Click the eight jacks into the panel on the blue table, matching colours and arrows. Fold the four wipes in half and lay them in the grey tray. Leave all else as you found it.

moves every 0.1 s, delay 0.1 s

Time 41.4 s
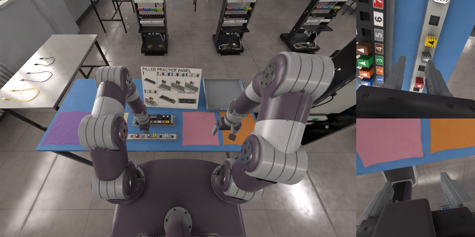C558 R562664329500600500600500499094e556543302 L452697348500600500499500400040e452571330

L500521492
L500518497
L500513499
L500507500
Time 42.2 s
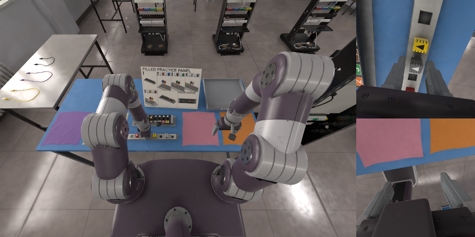C558 R562664329500600500600500499094e556543301 L451707343500600500499500400040e451580332

hold
hold
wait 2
L499494499
L499487499
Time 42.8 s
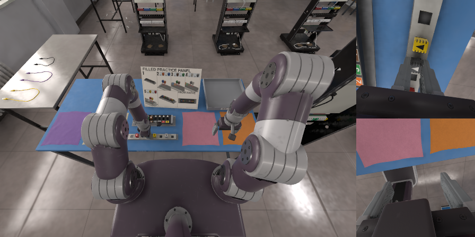C558 R562664329500600500600500499094e556543301 L451707343500600500499500400021e451580332

L500482499
L501479499
L501476503
L502475509
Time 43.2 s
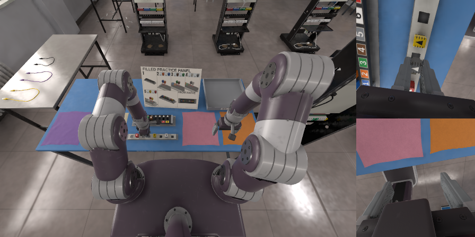C558 R562664329500600500600500499094e556543301 L451699343500600500499500400021e452571329

L505481518
L508489527
L510495532
L510498534
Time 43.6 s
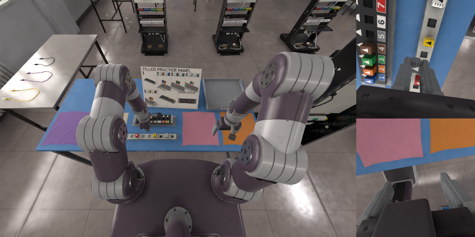C558 R562664329500600500600500499094e556543302 L454692353500600499499499400021e454569329

L509499533
L509499532
L509500530
L508502527
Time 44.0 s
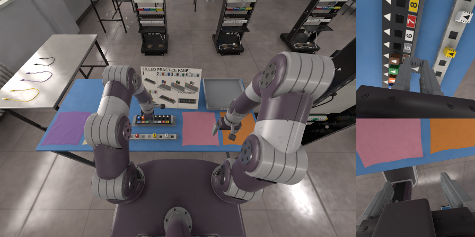C558 R562664329500600500600500499094e556543301 L459692367500600499499499400021e457574333

L505508520
L503514512
L501515505
L500512501
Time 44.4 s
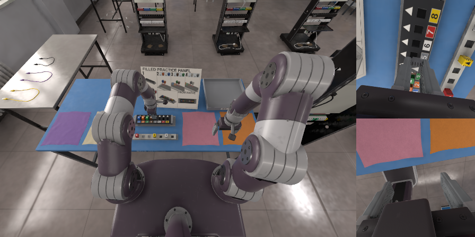C559 R562664329500600500600500499094e556543301 L461697375500600499499499400021e458581336

L500506499
hold
hold
hold
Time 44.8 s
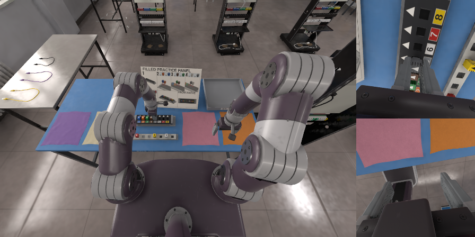C559 R562664329500600500600500499094e556543301 L461699375500600500499500400021e458583337

L499501500
L499502500
L500503500
L500504499
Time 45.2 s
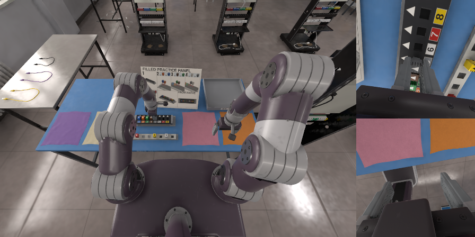C559 R562664329500600500600500499094e556543301 L461701375500600500499500400021e458584337

L500504499
L500506499
L500509499
L500512499
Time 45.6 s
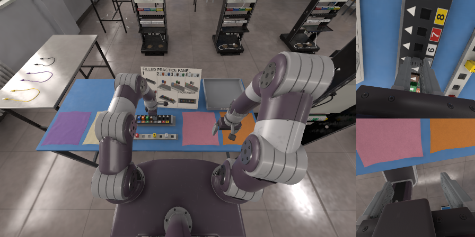C558 R562664330500600500600500499094e556543303 L461701377500600500499500400021e458585339

L500515499
L500518499
hold
hold
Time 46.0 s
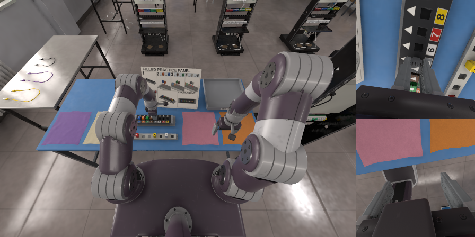C558 R562664330500600500600500499094e556544304 L461701378500600500499500400021e457585340

hold
L500513499
L500508499
L500502499
L500498499
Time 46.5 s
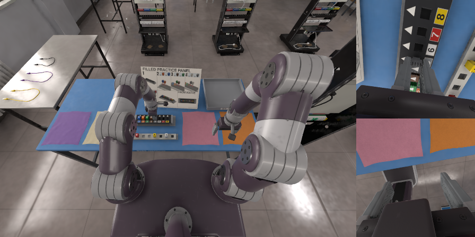C558 R562664329500600500600500499094e556543302 L461701376500600500499500400021e458584338

L500497498
hold
hold
hold
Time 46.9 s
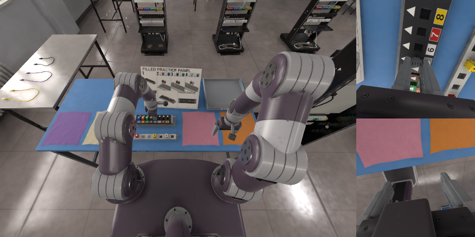C559 R562664329500600500600500499094e556543301 L461700375500600500499500400021e458583337

L499499499
hold
hold
hold
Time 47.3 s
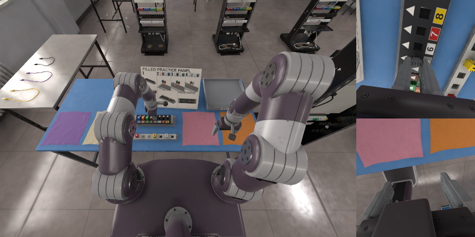C559 R562664329500600500600500499094e556543301 L461700375500600500499500400021e458583337

L500500499
L499502500
L499503500
L500503499
L500503499
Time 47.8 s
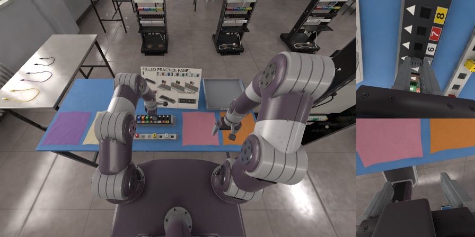C558 R562664329500600500600500499094e556543301 L461701375500600500499500400021e458584338

hold
hold
L500503499
L500505499
L500506499
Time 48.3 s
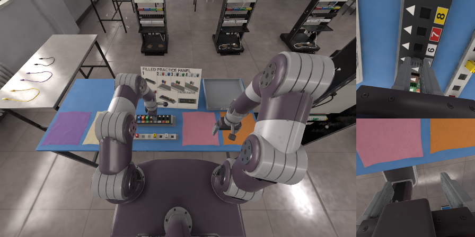C558 R562664329500600500600500499094e556543302 L461702376500600500499500400021e458585338

L499508499
L499510499
L500510499
hold
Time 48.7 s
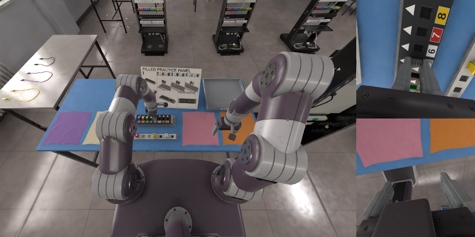C558 R562664329500600500600500499094e556543302 L460703376500600500499500400021e457587339

L500509499
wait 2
L499506499
L499503499
L500500499
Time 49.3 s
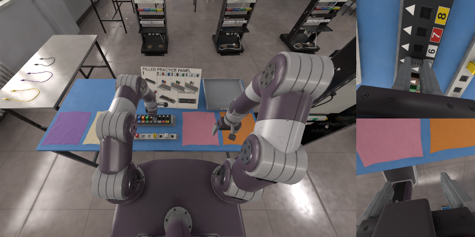C558 R562664329500600500600500499094e556543302 L460703376500600500499500400021e457586339

L500498499
hold
L500497499
hold
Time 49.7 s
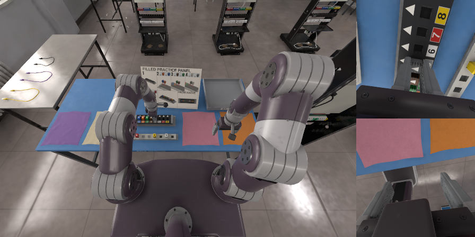C559 R562664329500600500600500499094e556543301 L461703375500600500499500400021e458586338

hold
L500497499500500500519
hold
hold
hold
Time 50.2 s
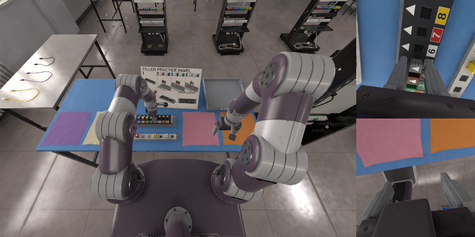C559 R562664329500600500600500499094e556543301 L461702375500600500499500400040e458585338

hold
hold
L499494499
L500488498
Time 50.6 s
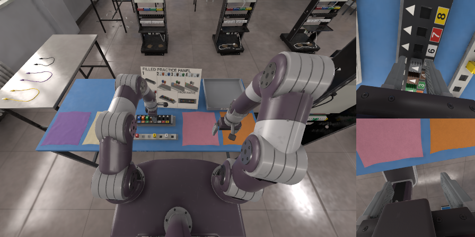C559 R562664329500600500600500499094e556543301 L461702375500600499499499400040e458585337

L502485495
L505485490
L510490483
L515496476
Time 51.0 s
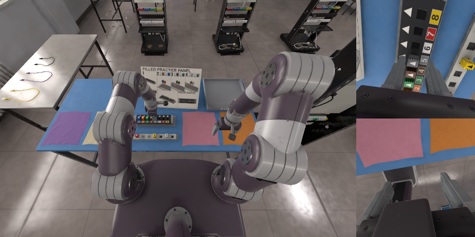C559 R562664329500600500600500499094e556543301 L462697373500600500499500400040e458580336

L518499472
L519500470
L520500469
L520500468
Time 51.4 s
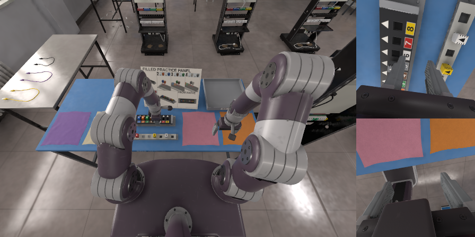C558 R562664329500600500600500499094e556543301 L470696361500600500499500400040e465574331

L520500468
L519501470
L517506473
L513512478500500499500
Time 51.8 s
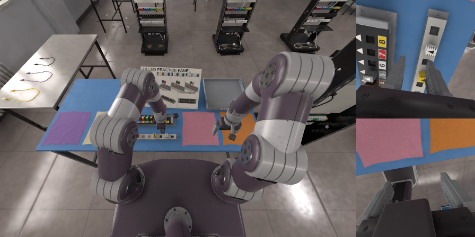C558 R562664329500600500600500499094e556543302 L478697348499600500499500400040e473572327

L507517487
L503520495
L501518498
L500513499
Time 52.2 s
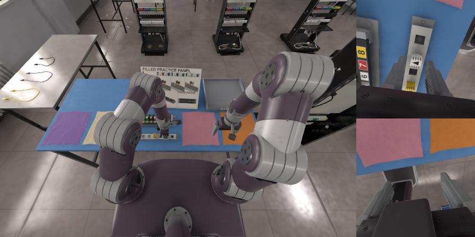C558 R562664329500600500600500499094e556543301 L481705343500600500499500400040e476579328

L499506498
hold
hold
L500499500500500500460
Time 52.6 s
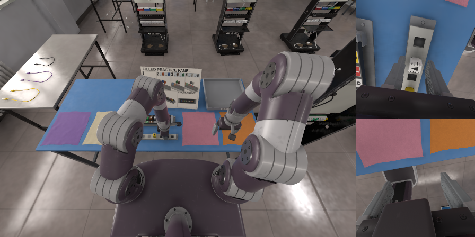C558 R562664329500600500600500499094e556543301 L481707342500600500499500400040e476581329

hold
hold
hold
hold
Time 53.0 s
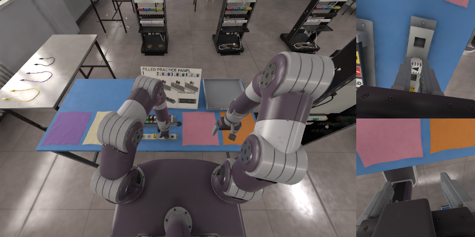C558 R562664329500600500600500499094e556543301 L481707343500600500499500400021e476581329

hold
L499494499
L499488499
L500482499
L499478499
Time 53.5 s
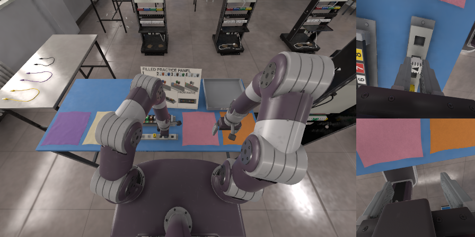C558 R562664329500600500600500499094e556543301 L481703343500600500499500400021e475577327

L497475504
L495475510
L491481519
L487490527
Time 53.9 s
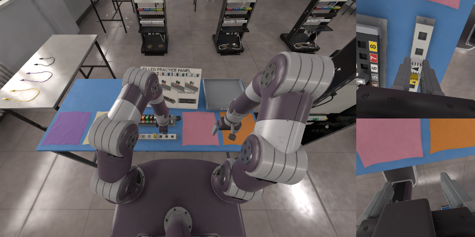C558 R562664329500600500600500499094e556543302 L479693348500600500499500400021e472569326

L485496533
L485498534
L485499533
L486499532
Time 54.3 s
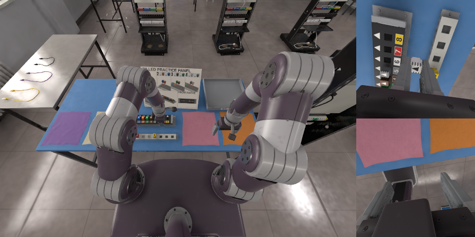C559 R562664329500600500600500499094e556543301 L473692362500600499499499400021e466572330

L487500530501500501500
L488502526
L491509519
L494515512
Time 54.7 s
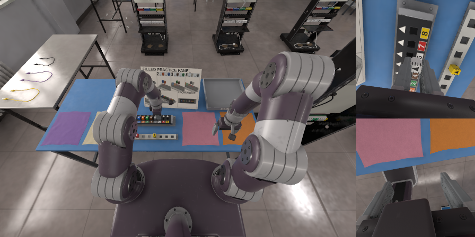C559 R562664329500600500600500499094e556543301 L469693373500600499499499400021e463577334

L497515505
L499512500
L500507499
hold
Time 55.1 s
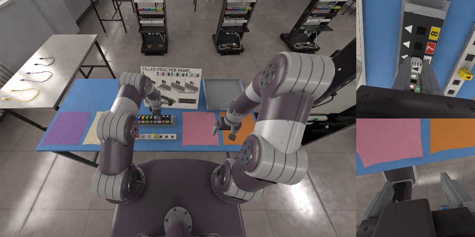C559 R562664329500600500600500499094e556543301 L468700375500600499499499400021e462583336

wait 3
L500500499
L501501499
L500502499
L500503499
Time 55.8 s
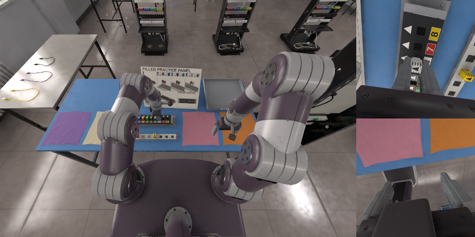C559 R562664329500600500600500499094e556543301 L468700375500600500499500400021e463584337

L500503499
hold
L500501499
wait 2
L500503499
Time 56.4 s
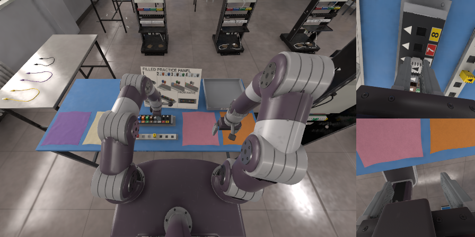C558 R562664329500600500600500499094e556543302 L468701375500600500499500400021e463585337

L500505499
L500506499
L500508499
L500510499
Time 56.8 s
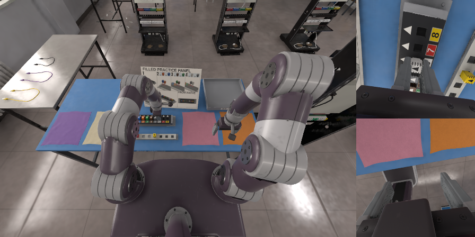C558 R562664329500600500600500499094e556543302 L468702376499600500499500400021e463586338

L500512499
hold
hold
L500505499
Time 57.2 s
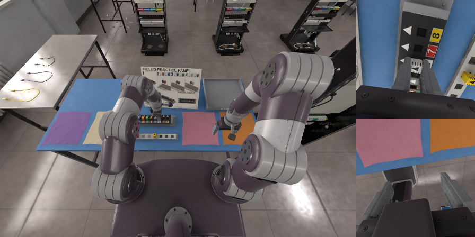C558 R562664330500600500600500499094e556543303 L468703376500600500499500400021e463587339

L500503499
L500500499
L500498499
hold
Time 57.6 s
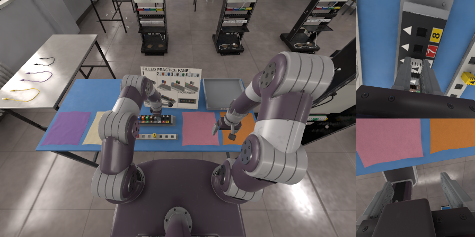C559 R562664329500600500600500499094e556543301 L468703375500600500499500400021e463586337

hold
L500497499501500500519
hold
L500498499
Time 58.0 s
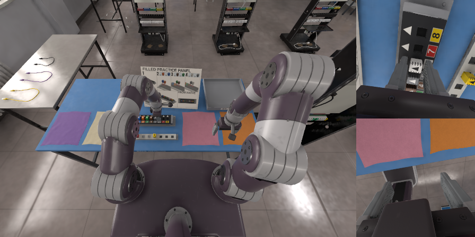C559 R562664329500600500600500499094e556543301 L468702375500600500499500400040e463586337

hold
hold
hold
L500494499
L499489498
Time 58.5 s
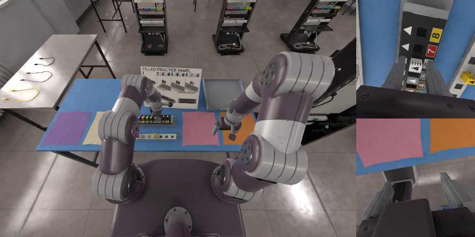C559 R562664329500600500600500499094e556543301 L468702375500600500499500400040e463585337

L497486496
L494485494
L489489489
L483496484
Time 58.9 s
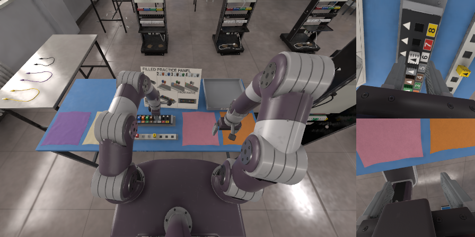C559 R562664329500600500600500499094e556543301 L466696374500600501499501400040e462581335

L478499480
L476499479
L475500477499500500500
L474500476
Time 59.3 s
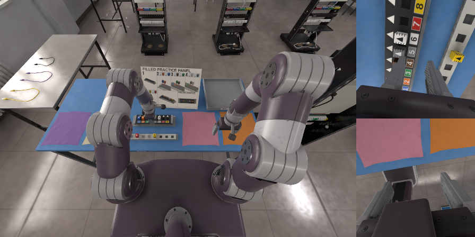C558 R562664329500600500600500499094e556543301 L455696364500600500499500400040e454575333

L474500475
L473499475
L473499475
L474500476
